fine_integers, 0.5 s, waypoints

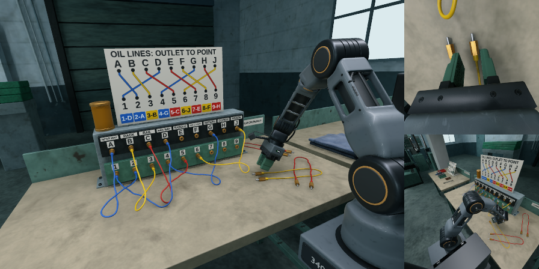R 8 -444 49, 42 -13 -90, -32 -95 -1, 31. Base. Camera 550 180 452, -38 -88 -30, -91 41 -5
798,-44442,4876,29631,-4956,6885,3071,0,0,0

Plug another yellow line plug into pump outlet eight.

2032,-45449,2161,29724,-4879,6705,3071,2,0,-2
